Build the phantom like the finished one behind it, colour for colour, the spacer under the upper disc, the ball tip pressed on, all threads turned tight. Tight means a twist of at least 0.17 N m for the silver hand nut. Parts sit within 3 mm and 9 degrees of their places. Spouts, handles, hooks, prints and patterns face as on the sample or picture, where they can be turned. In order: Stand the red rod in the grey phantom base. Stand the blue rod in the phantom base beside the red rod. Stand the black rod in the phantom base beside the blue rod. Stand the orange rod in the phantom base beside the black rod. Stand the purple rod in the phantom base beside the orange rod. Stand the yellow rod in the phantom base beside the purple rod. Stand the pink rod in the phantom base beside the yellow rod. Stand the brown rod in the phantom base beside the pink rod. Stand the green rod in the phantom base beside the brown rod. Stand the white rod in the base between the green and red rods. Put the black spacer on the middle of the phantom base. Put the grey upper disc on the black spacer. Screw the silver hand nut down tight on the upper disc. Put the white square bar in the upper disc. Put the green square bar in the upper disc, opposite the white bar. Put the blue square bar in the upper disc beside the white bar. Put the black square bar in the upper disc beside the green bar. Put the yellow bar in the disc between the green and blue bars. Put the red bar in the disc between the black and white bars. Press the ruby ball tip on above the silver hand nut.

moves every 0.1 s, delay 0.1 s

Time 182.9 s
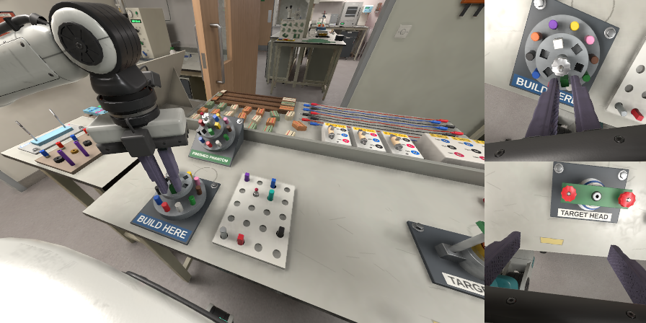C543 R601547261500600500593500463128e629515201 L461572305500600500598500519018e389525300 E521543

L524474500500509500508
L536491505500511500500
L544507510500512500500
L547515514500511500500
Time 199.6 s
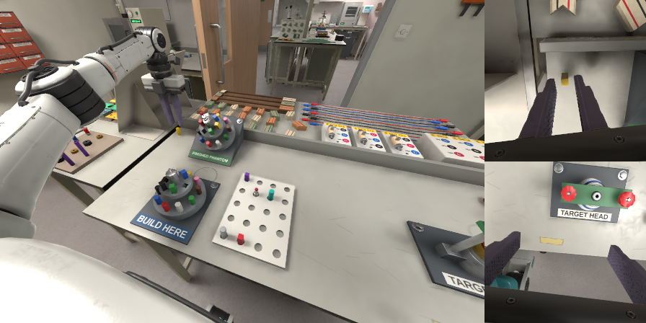C543 R601547261500600500593500463128e629514201 L436583393500600499598500480027e423528320 E521543

L500509500501502500500
L500517501501504500500
L500518501500505500500
L501514501500505500500
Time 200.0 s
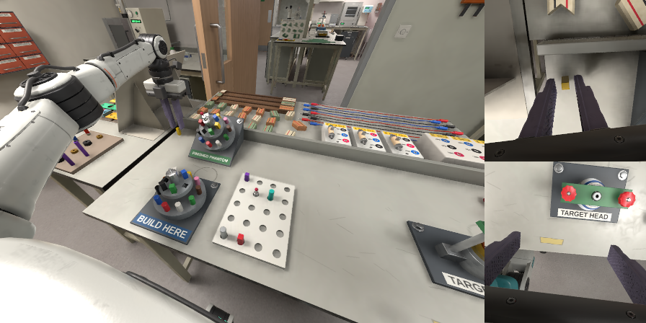C543 R601547261500600500593500463128e629514201 L436588393500600500597500476027e421530320 E521543

L500508500500503500500
hold
hold
L500500500500500500473
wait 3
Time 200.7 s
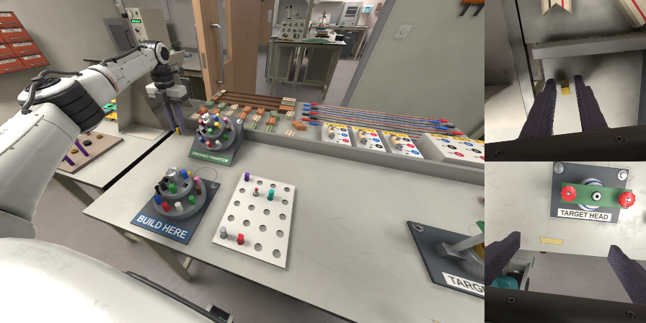C543 R600547261500600500593500463128e629514201 L435591393500600500596500473027e421532320 E521543

hold
hold
hold
hold
L501492500
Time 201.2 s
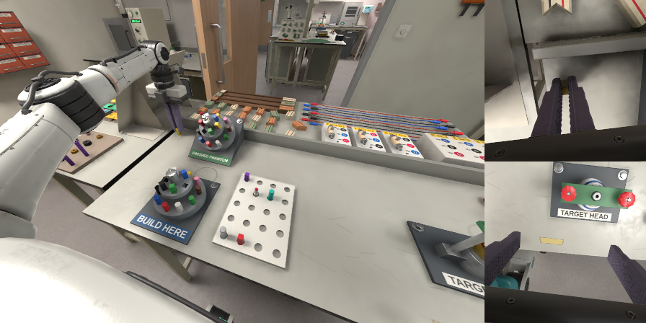C543 R600547261500600500593500463128e629514201 L435591393500600500596500473010e421532320 E521543

L501484498500501500500
L504479491500508500500
L508478482500514500500e479490492
L511482474499517500500
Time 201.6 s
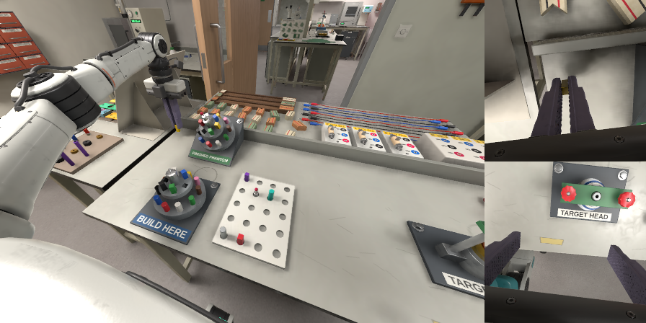C543 R600547261500600500593500463128e629514201 L436585392500600501595500468010e419530319 E521543

L513488469499517500500
L514492467499517499500
L514493467499518499500
L515493467499518500500
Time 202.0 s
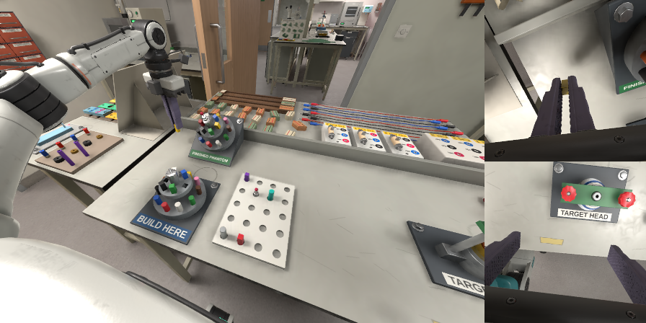C543 R600547261500600500593500463128e629515201 L442579379500600501583501444010e407529314 E521543

L515494467499517500500
L515494467499517499500
L515493467499517499500
L515493467499517500500
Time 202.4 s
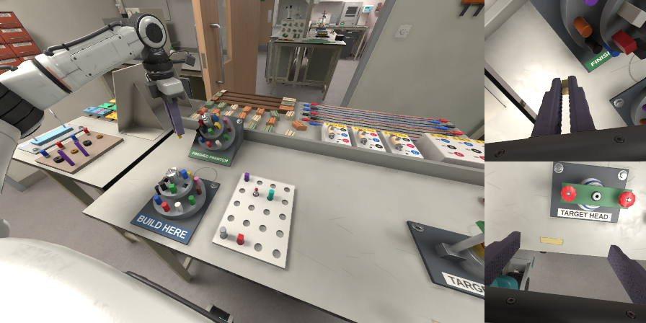C543 R600547261500600500593500463128e629515201 L448576364500600501565501424010e400529310 E521543

L515493467499518500500e494495495
L515493467499518500500
L514493467499517500500
L514494467499517500500
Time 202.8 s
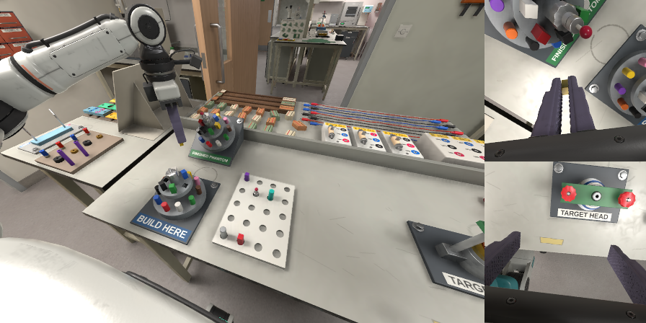C543 R601547261500600500593500463128e629514201 L455572350500600501542501409010e397528308 E521543

L515493468499517500500
L515493468499517500500
L515493467499517500500
L514494467499517500500
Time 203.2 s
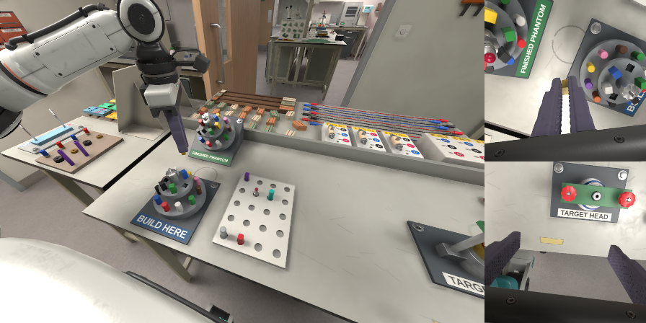C543 R600547261500600500593500463128e629514201 L461569335500600501517501401010e396527307 E521543

L514493467499517500500
L511493466499517499500
L508495467499518499500e500491498
L502504473499517500500e495492495
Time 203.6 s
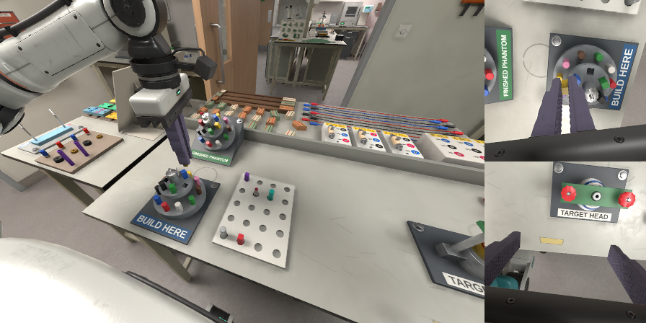C543 R600547261500600500593500463128e629514201 L467566320500600501490501401010e398526308 E521543

L497513480499516500500e493499494
L497515489499510500500
L499513496
L500508499500500500500
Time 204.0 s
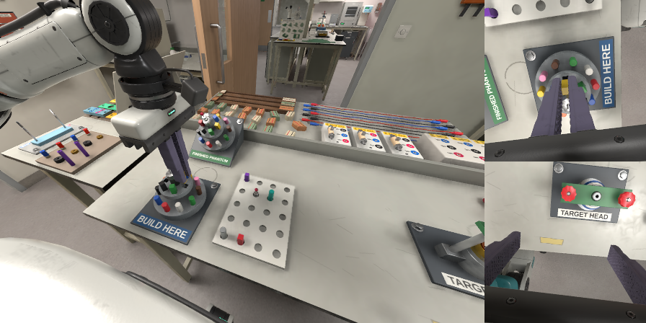C543 R601548261500600500593500463128e629515201 L467571311500600500468500405010e396525306 E521543

hold
hold
L500500501
L500502502
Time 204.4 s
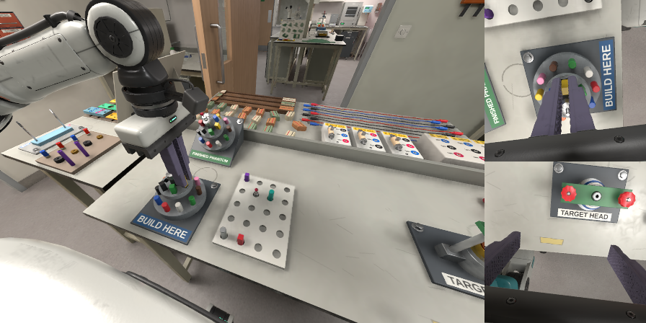C543 R600548261500600500593500463128e629515201 L467573310500600500468500405010e395526306 E521543

L500504502
L500505501
L500506500
L500507500
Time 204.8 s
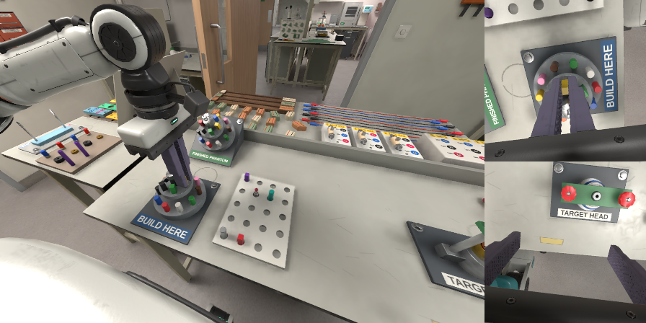C543 R600548261500600500593500463128e629515201 L467574311500600500468500405010e395526306 E521543

L500505500
L500502500
L500501500500500500510
L500501500500500500508
hold
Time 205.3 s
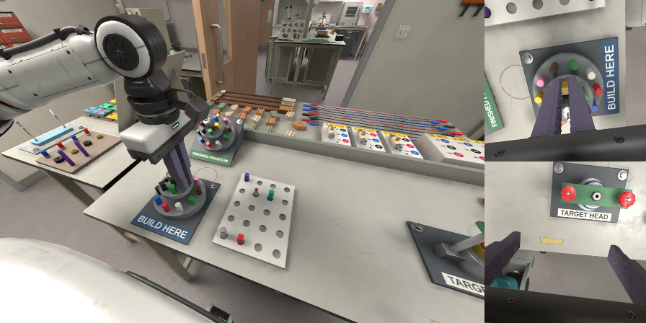C543 R600548261500600500593500463128e629515201 L467576311500600500468500405010e394527306 E521543

hold
hold
hold
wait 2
L501488499
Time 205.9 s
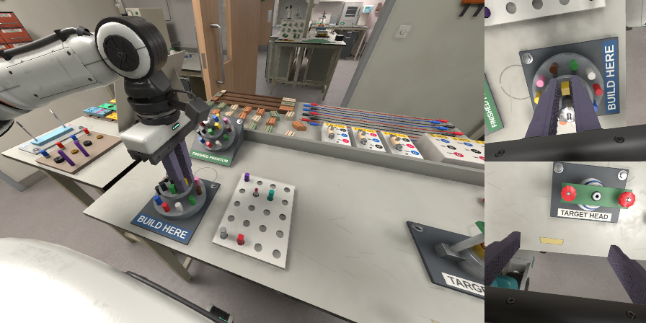C543 R601548261500600500593500463128e629515201 L467576311500600500468500405018e394527306 E521543

L504478497
L515480488
L526487478500500500509
L531500473e530485515
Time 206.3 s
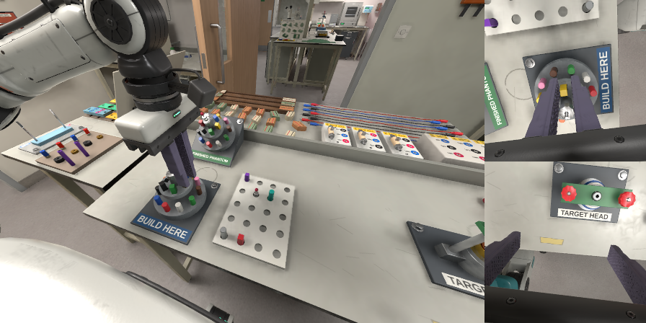C543 R601548261500600500593500463128e629515201 L472569307500600500468500405018e398524308 E521543

L533513472e532489515
L534519472
L534520472
L533520473
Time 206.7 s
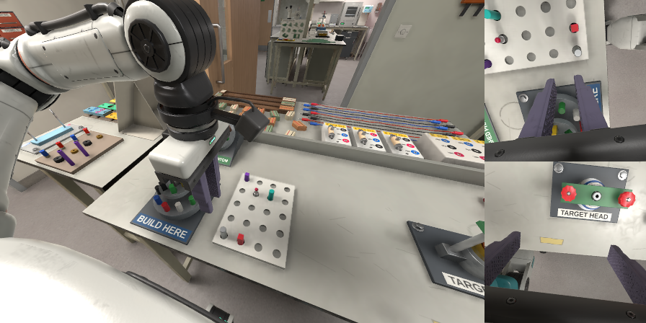C543 R600547261500600500593500463128e629514201 L487574295499600501468500405027e414518315 E521543

L530519475
L522517481
L514513488
L506507495
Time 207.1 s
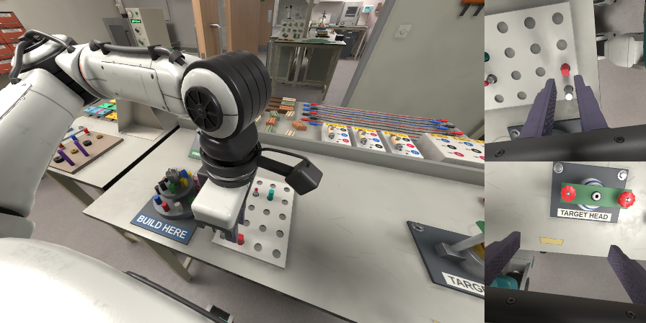C543 R600547261500600500593500463128e629514201 L498582285499600500468500405027e431518320 E521543

L502502499
hold
hold
L500508501
L500515501e500505501
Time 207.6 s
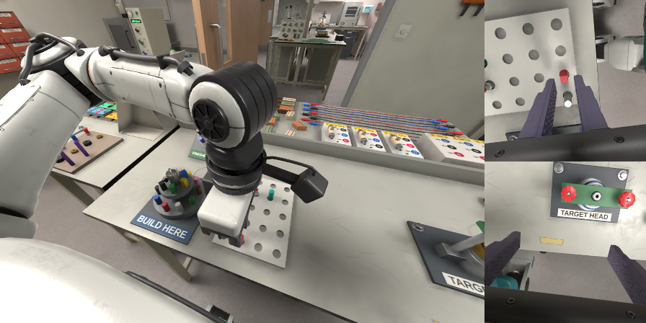C543 R600547261500600500593500463128e629514201 L499583284500600500468500405027e433519321 E521543

L499516501
L500512501
L500506500
hold
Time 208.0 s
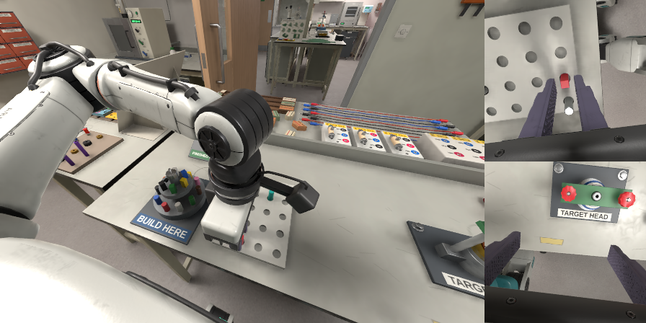C543 R600547261500600500593500463128e629515201 L499589285500600500468500405027e433522321 E521543

L500500500
L500500500500500500473
hold
hold
hold
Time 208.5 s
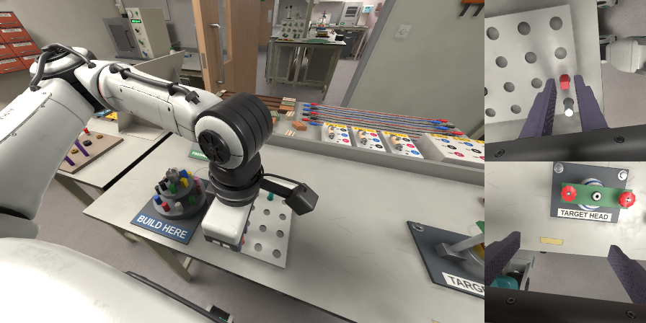C543 R600547261500600500593500463128e629515201 L499590284500600500468500405025e433522321 E521543

hold
hold
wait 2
L499488501
L496475503
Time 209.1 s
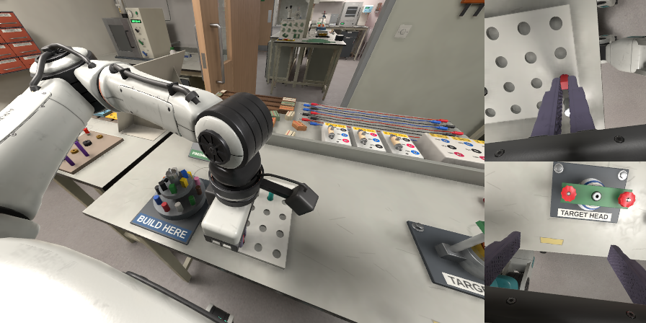C543 R600547261500600500593500463128e629515201 L499589284500600500468500405010e433522321 E521543

L486467507
L475465512
L466469517
L461475520
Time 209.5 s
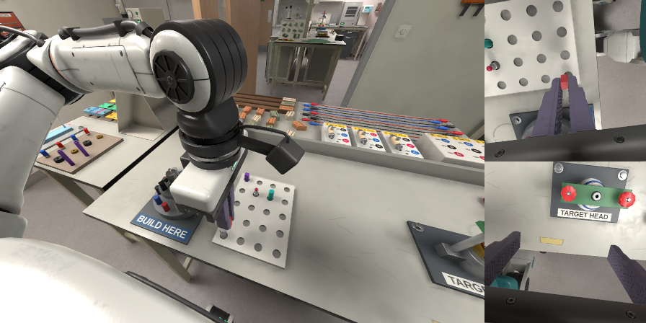C543 R600547261500600500593500463128e629515201 L491574289501600500468500405010e424517319 E521543

L459478520e453502481
L459478520
L459477520
L459478521
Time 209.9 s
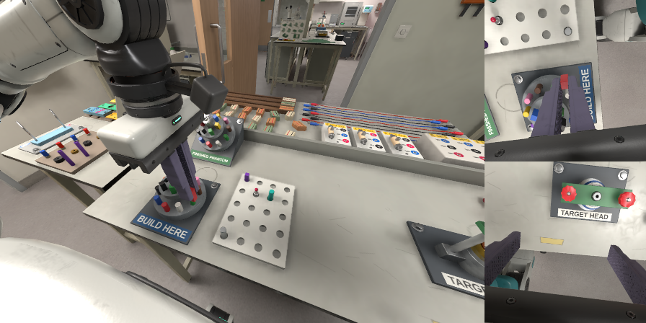C543 R600548261500600500593500463128e629515201 L473564298501600500468500405010e403519310 E521543

L460478523
L463480525e477504481
L471490530e483503485
L480504532e489504490
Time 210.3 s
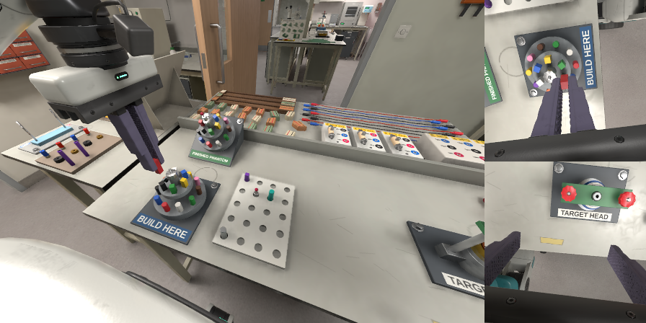C543 R601548261500600500593500463128e629515201 L456555308501600500468500405010e390522301 E521543

L490525522e490509492
L497540509
L500538502
L500527501
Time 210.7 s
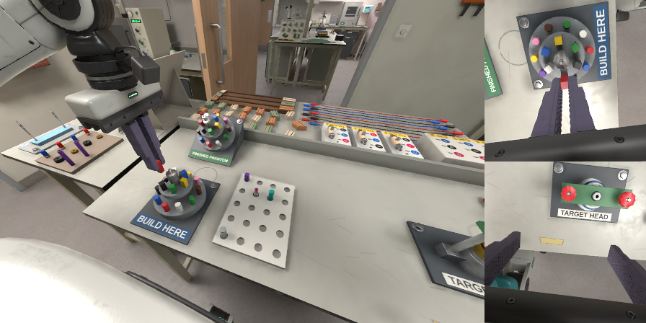C543 R601548261500600500593500463128e629515201 L452567316500600500468500405010e385526297 E521543

L500514500
hold
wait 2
L500501500
L500503501
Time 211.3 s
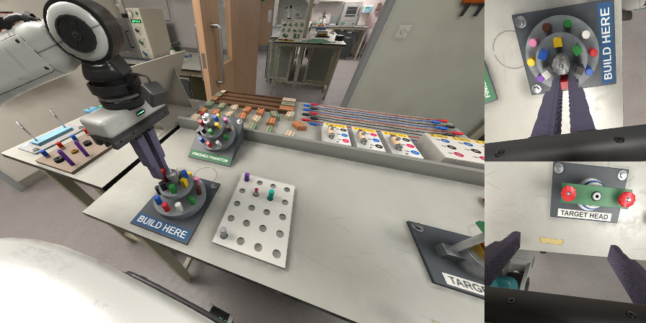C543 R600548261500600500593500463128e629515201 L452572316500600500468500405010e383529295 E521543

L500505501
L500505500
L500506500
L500506501
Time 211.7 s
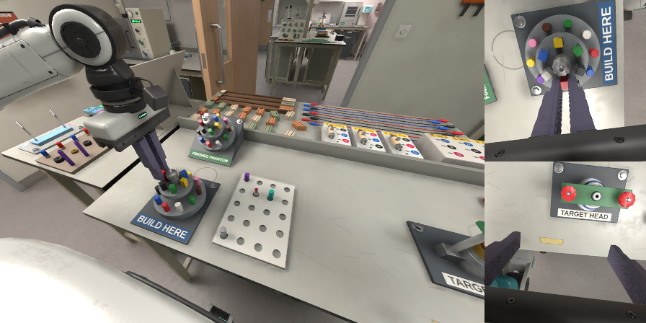C543 R600548261500600500593500463128e629515201 L452574316500600500468500405010e383529295 E521543

L500504500
hold
L500501500500500500510
L500501500500500500508
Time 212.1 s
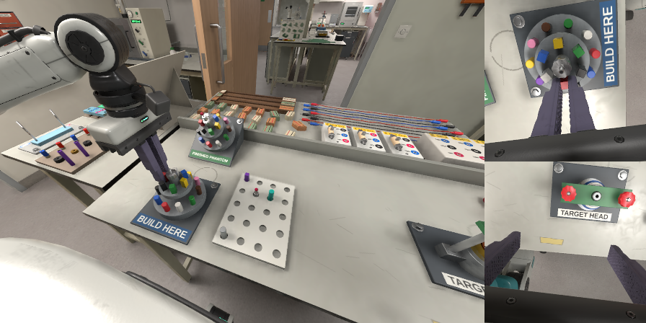C543 R600548261500600500593500463128e629515201 L452576316500600500468500405010e383530295 E521543

hold
hold
hold
hold
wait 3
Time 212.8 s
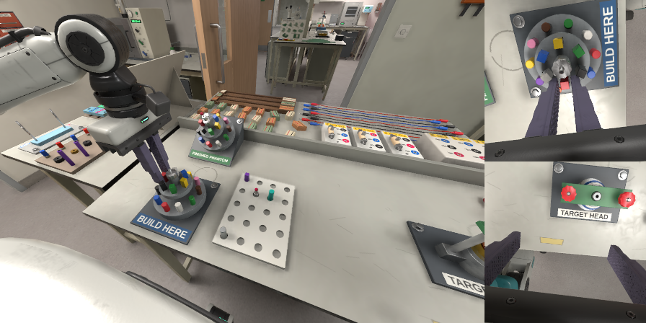C543 R601548261500600500593500463128e629515201 L452576316500600500468500405018e383530295 E521543

hold
L500491500
L500481500500499500500
L502471501500492500500
L505467503500485500500
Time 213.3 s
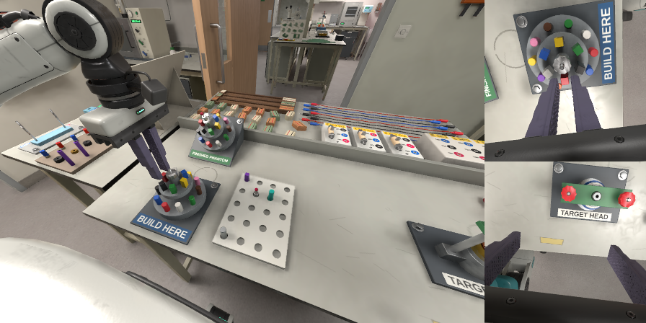C543 R601547261500600500593500463128e629515201 L452570316500600500470500404018e384529296 E521543

L514476508500483500500
L525489512499483500513
L533502510499482500500e525486519
L537510504500482500500e525489518
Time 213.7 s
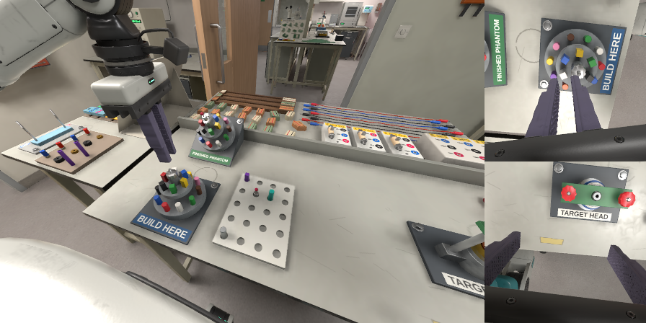C543 R600548261500600500593500463128e629515201 L460562320500600499496499400018e391523302 E521543

L538513499501482500500e526493518
L538513497501482500500e527494517
L538513496500483499500e528494515
L538513495500483499500
